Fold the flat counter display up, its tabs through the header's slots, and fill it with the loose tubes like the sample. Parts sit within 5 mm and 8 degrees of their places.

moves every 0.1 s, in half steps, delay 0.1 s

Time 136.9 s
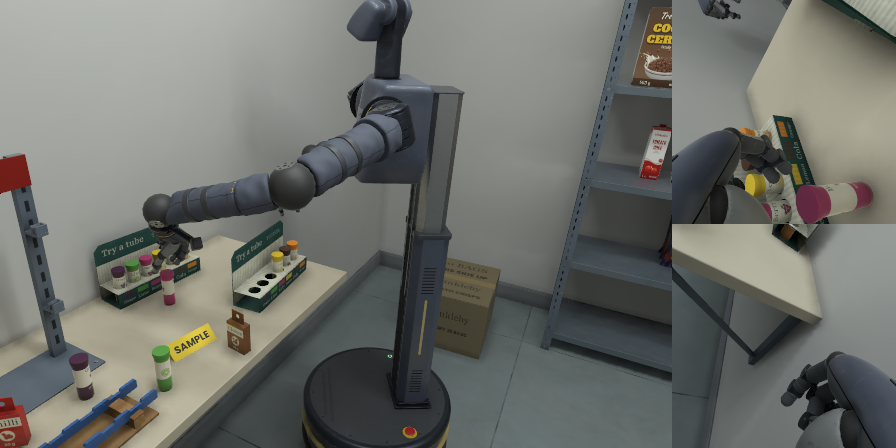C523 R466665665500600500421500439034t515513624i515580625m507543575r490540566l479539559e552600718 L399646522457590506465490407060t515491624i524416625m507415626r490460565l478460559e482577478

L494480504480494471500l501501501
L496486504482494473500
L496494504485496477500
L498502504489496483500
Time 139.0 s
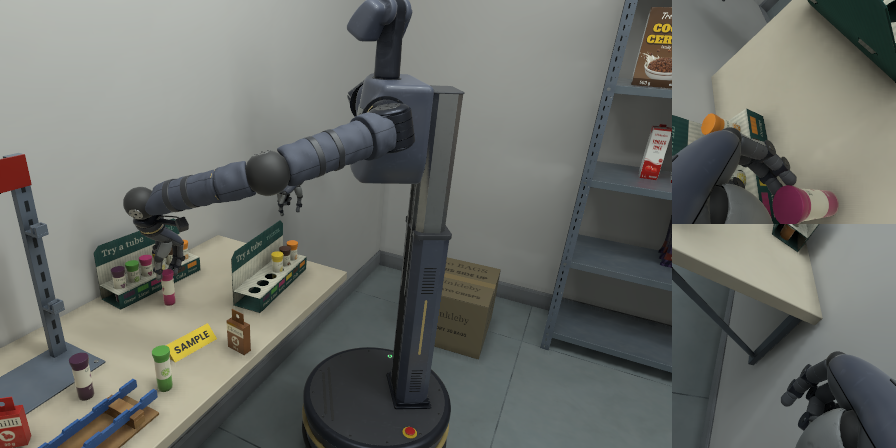C523 R466665665500600500421500439034t515513624i515580625m507543575r490540566l479539559e552600718 L399652522484598486467482407034t515479624i524429625m506431626r490460566l479461560e468576494

Lt500495500i500504500m500506500
Lt500501500i500504500m500500499
L500498500i500504500
L500492500t500494499i500501500m500504499
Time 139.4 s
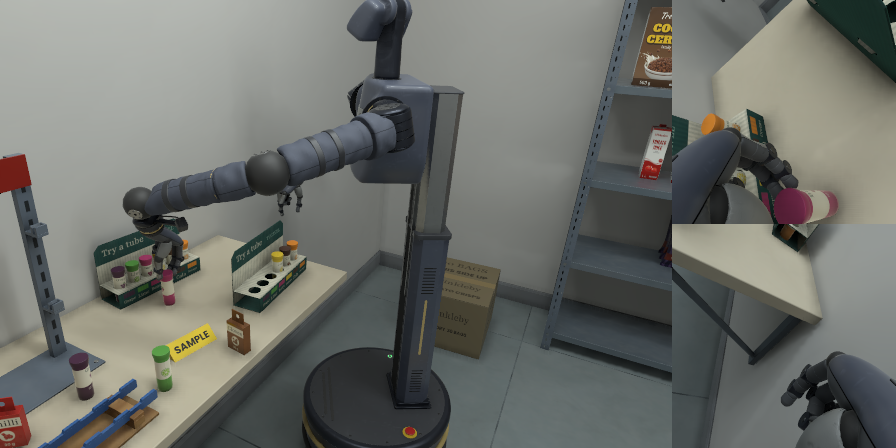C523 R466665665500600500421500439034t515513624i515580625m507543575r490540566l479539559e552600718 L399652522484598487467482407029t515478625i524434625m507435626r490460566l479461560e468576494

L500484500t501488498i499501500m500507499r500499498l500500498
L500474500t501489498m500506499r500500497
L502470500i499503499r500500497l501500497
L502472500m499507497r500500497
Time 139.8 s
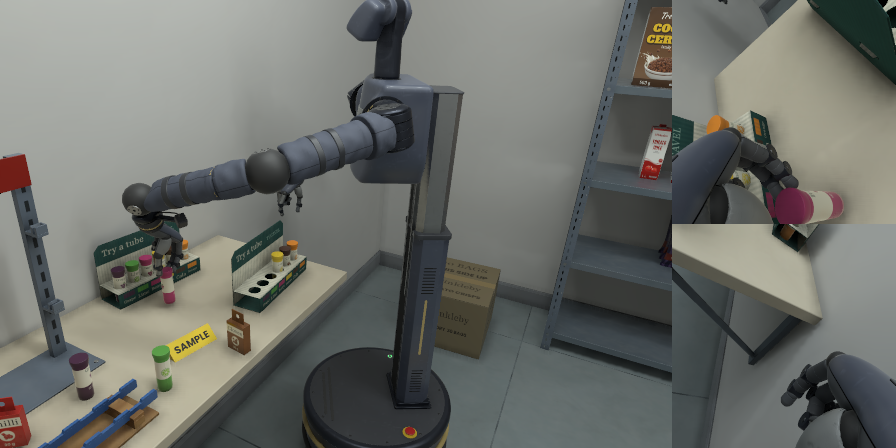C523 R466665665500600500421500439034t515513624i515580625m507543575r490540566l479539559e552600718 L399649522484598486467482407027t515477625i523433626m507435626r490460564l479461558e468574493

L500480500t500490498r500500497l501499497
L500490500r500500497
Li500504499r500500497l500500498
Lr500500497l500500498
